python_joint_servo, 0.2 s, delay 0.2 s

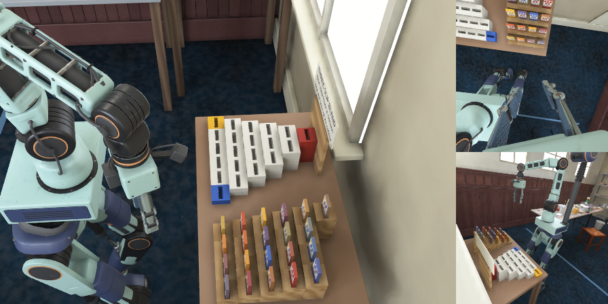R joints -11 -14 -48 118 -11 72 -55, 254 -229 363, -1 0 -100, 38 -92 0, 54. Torso joints 388. Base. Camera 383 -730 1153, 4 63 -78, 100 -7 0
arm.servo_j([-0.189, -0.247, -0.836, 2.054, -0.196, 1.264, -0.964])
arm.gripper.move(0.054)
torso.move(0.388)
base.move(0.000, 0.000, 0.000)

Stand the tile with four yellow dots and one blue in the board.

arm.servo_j([-0.303, -0.115, -0.861, 2.143, -0.095, 1.081, -1.198])
arm.gripper.move(0.026)
